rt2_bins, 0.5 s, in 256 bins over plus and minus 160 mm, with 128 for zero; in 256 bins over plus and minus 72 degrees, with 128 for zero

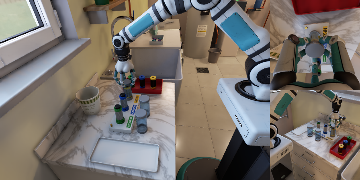R 640 -195 154, 0 0 -100, -41 91 0, 53, tips 0 -35 147, 32 -11 147, 20 27 146, -20 28 147, -33 -11 146. Base. Camera 479 557 650, 12 -80 -59, -99 -9 -8

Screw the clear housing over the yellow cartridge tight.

0 129 128 128 128 128 26 198 128 145 117 107 135 109 115 110 109 142 110 109 149 135 110 128 128 128
